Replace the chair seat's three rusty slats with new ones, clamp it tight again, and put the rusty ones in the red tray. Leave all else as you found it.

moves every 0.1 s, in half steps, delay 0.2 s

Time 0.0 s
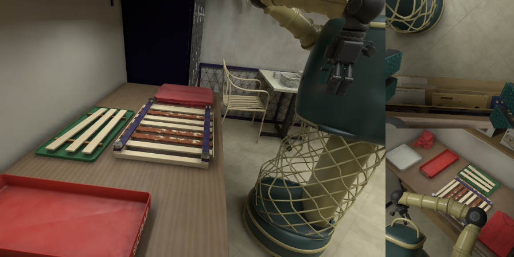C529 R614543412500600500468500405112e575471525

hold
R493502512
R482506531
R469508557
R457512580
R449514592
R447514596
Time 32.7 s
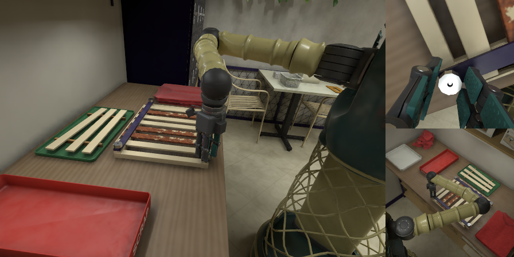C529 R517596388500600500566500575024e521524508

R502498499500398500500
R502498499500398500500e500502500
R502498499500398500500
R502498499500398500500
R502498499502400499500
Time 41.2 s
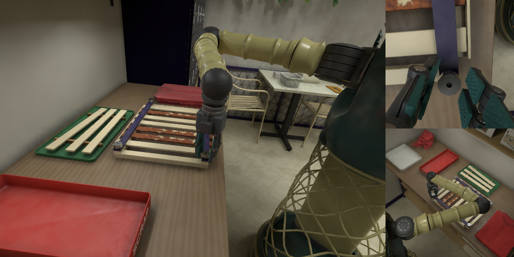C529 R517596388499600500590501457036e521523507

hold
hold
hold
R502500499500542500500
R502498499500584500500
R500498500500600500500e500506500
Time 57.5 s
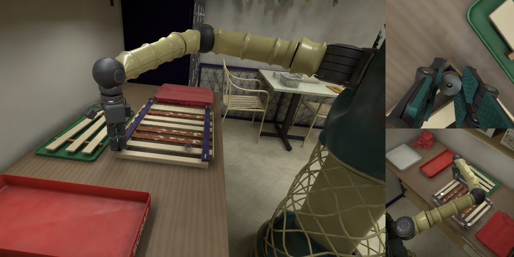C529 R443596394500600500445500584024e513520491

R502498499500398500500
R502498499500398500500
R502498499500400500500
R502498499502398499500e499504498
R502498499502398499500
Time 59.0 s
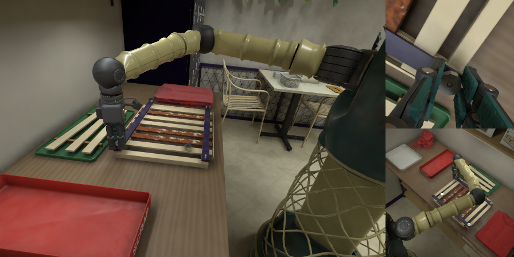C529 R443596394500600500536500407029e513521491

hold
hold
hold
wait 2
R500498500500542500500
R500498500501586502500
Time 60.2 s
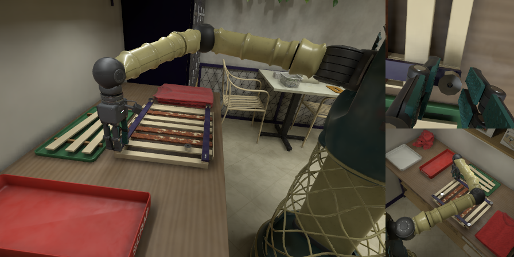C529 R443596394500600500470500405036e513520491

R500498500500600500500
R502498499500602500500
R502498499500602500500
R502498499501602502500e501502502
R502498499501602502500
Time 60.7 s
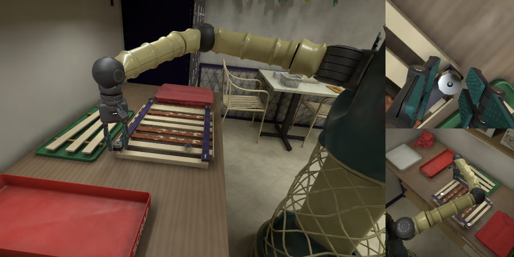C529 R443596394500600500402500479036e513519491

R502498499500600500500
R502498499498602501500
R503500501501602502500
R502498499500602500500e499502498
R501496497500602500500
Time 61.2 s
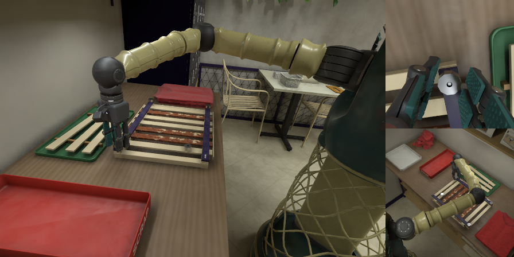C529 R443596394500600500420500560036e513519491

R502498499500602500500
R502498499501600502500
R502498499501600502500
R502498499500602500500e500502500
R502500499500602500500
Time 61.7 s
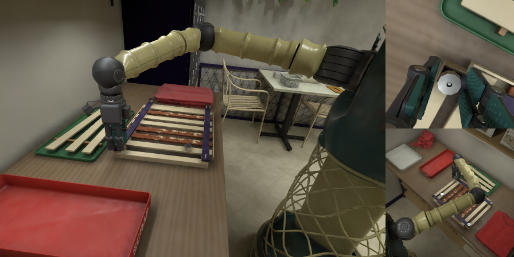C529 R443596394500600500512500599036e513518490

R501500502501602502500
R502498499501598502484
R502498499500566500500
R502498499500522500500
R503498501500468500500
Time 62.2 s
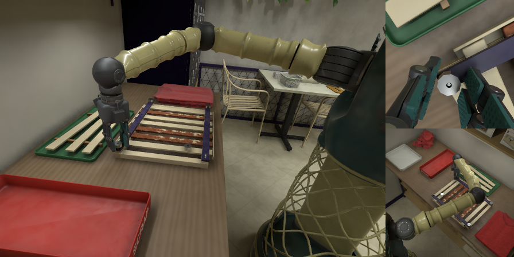C529 R443596394500600500582500557024e513518490

R502498499500424500500e501510504
R502498499500404500500
R502498499500398500500
R502498499500398500500
R502498499500398500500
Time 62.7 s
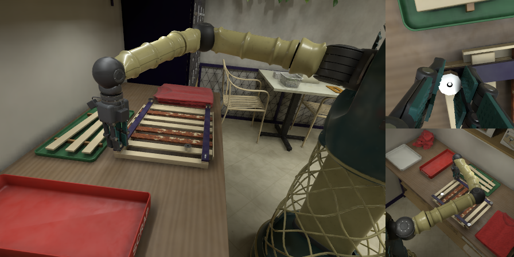C529 R443596394500600500542500591024e513519491

R501498502500398500500
R501498502500398500500
R500498500500398500500e499504498
R502498499502400499500
R502498499502398499500
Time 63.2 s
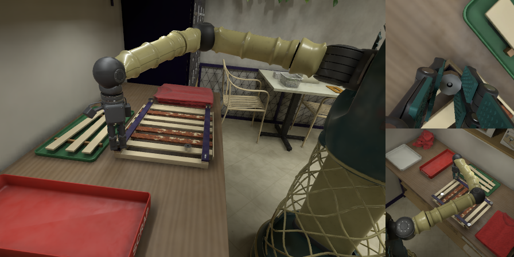C529 R443596394499600500450500586024e513519491

R502498499500398500500
R502498499499398498500e501506502
R501498502499398498500
R502498499500400500500
R502500499500400500500
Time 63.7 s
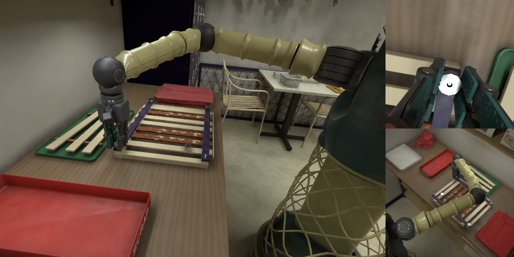C529 R443596394500600500400500500024e513520491

R502500499500398500500
R502500499502398499500
R503500501502398499500e498506501
R503500501500398500500
R503500501500398500500
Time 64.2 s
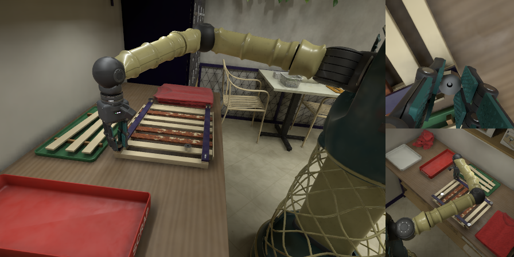C529 R443596394500600500442500419024e513520491

R502500499500400500500
R502500499502398499500
R502500499502398499515e499508498
R501500502500424500512
R501500502500464500500
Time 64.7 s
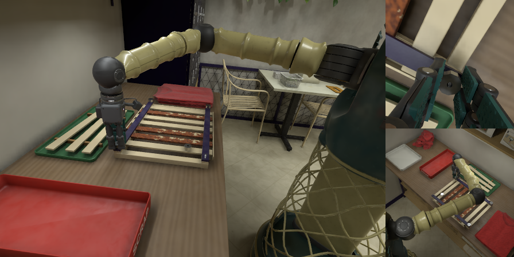C529 R443596394500600500533500405025e513521491

R502496499500516500500
R502498496500566500500
R502498499500596500500
R500498500500602500500
R500498500500602500500
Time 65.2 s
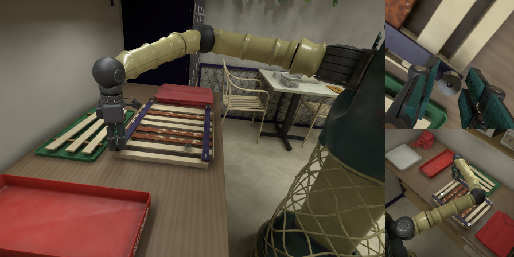C529 R443596394500600500517500401036e513521491

R502498499501602502500
R503498498501600502500
R502498499500600500500e501504502
R502498499500602500500
R501500502500602500500
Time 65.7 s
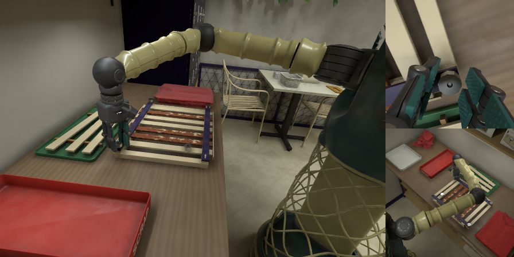C529 R443596394500600500423500436036e513520491

R502498499500602500500
R502498499501602502500
R502496499501602502500
R502498499500602500500e501502502
R502500499498602501500
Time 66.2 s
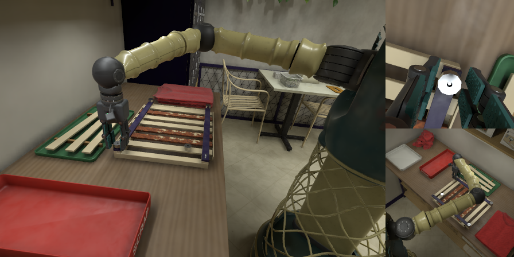C529 R443596394500600500401500516036e513519491

R502500499500600500500
R502498499500600500500
R502498499501602502500
R502498499501602502500e501502502
R502498499500602500500
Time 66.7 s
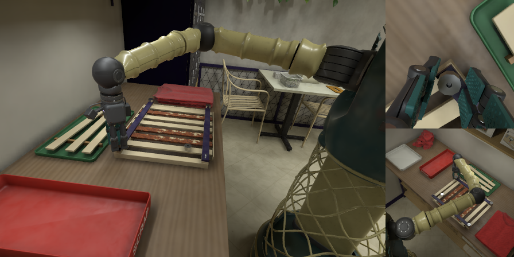C529 R443596394500600500465500594036e513519491

R502500499500602500500
R502496499501602502500
R502498499501574502500
R502498499500534500500
hold
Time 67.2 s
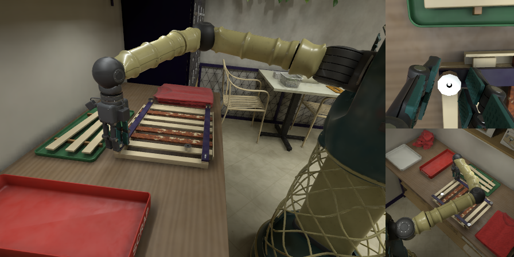C529 R443596394500600500546500589036e513518491

hold
R502498499500498500485
R502498499500490500500
R502498499500456500500
R502498499500420500500e502510506
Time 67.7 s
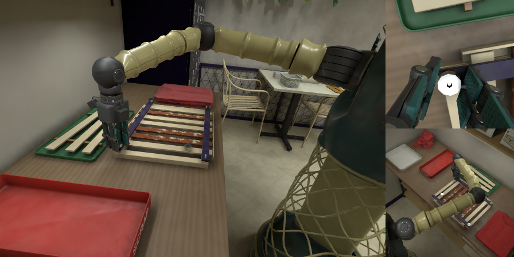C529 R443596394500600500550500587024e513518490

R502498499500402500500
R502498499500398500500
R502498499500398500500
R502498499500398500500
R502498499500398500500
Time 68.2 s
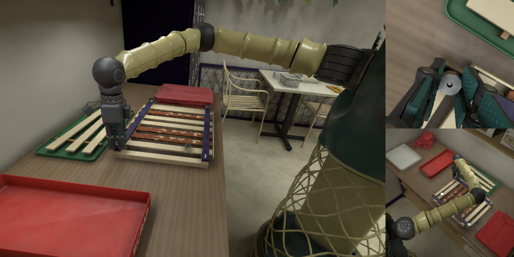C529 R443596394500600500477500597024e513519491

R502498499500398500500
R502498499500398500500e501504502
R502498499499398498500
R502498499501398497500
R502498499502400499500
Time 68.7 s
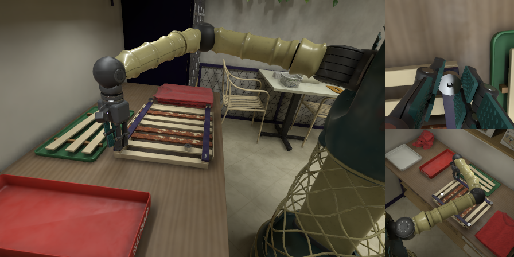C529 R443596394499600500407499537024e513519491

R502498499500400500500
R502498499500398500500e499510503
R502498499500398500500
R502498499500398500500
R502498499500398500500
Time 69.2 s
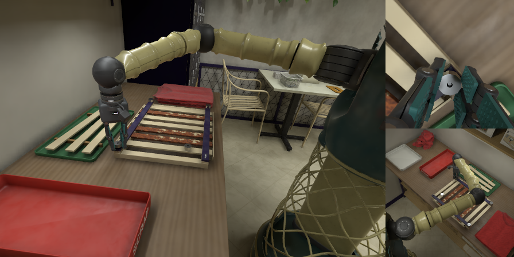C529 R443596394500600500421500439024e513520491

R502498499500398500500
R502498499500398500500
R502498499502398499500
R502498499502398499500e501508502
R502498499500406500514
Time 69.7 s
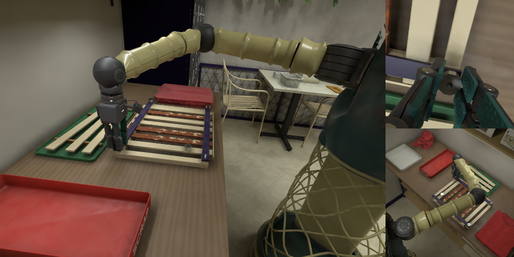C529 R443596394499600500495500400024e513520491

R502498499500440500512
R500500500500484500500
R502500499500536500500
R503500501500580500500
R503498501500598500500
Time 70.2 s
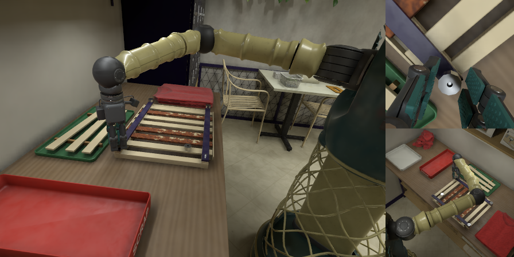C529 R443596394500600500538500407036e513521491

R500498500500602500500
R501496497500602500500
R502498499500602500500
R503500501501600502500e499502498
R502498499501602502500
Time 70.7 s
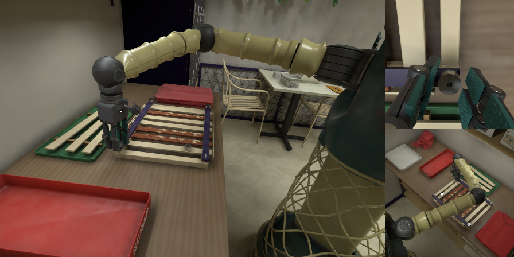C529 R443596394500600500455500410036e513520491

R502498499500600500500
R502498499500602500500
R502498499500602500500e499502498
R502498499500602500500
R500500500501602502500
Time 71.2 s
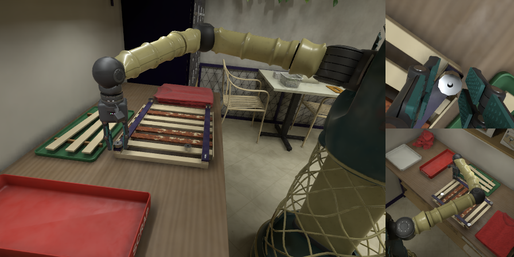C529 R443596394500600500401500484036e513519491

R502498499499602503500
R503498498498600501500
R503498501500600500500e499502498
R500498500500602500500
R500500500500602500500
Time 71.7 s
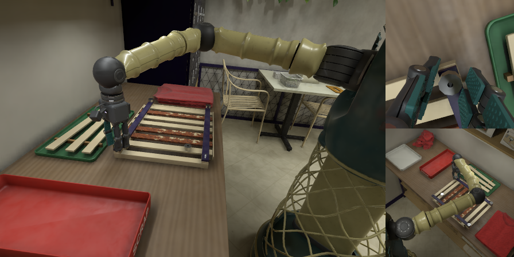C529 R443596394500600500429500571036e513519491

R502498499500602500500
R503496498501602502500
R502498499501602502500e499502498
R502500499500594500485
R500500500500558500500
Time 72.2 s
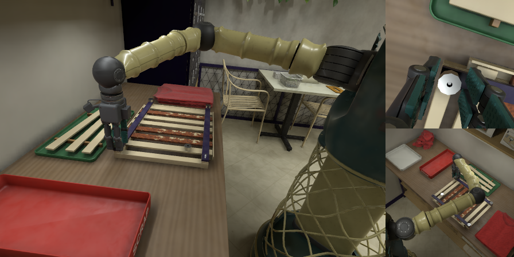C529 R443596394500600500517500599036e513518491

R500496500500512500500
R502498499500460500500
R502498499500418500500
R502498499500400500500
R502498499500398500500e501508504
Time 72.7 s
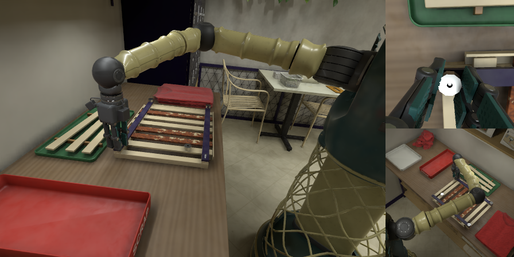C529 R443596394500600500522500598024e513519491

R502498499500398500500
R502498499500398500500
R502498499500398500500
R502498499500398500500
R502498499500400500500
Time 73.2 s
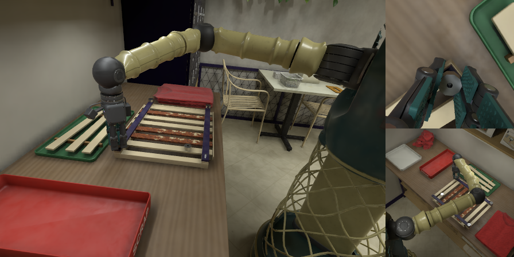C529 R443596394500600500440500580024e513519491

R502498499500400500500
R502498499500398500500e501506502
R502498499500398500500
R502498499502398499500
R502498499502398499500
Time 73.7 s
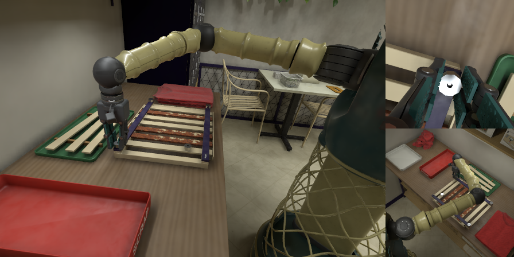C529 R443596394499600500400499498024e513519491

R502498499500398500500
R502498499499398498500e500506500
R502498499501398497500
R502498499500400500500
R502498499500398500500
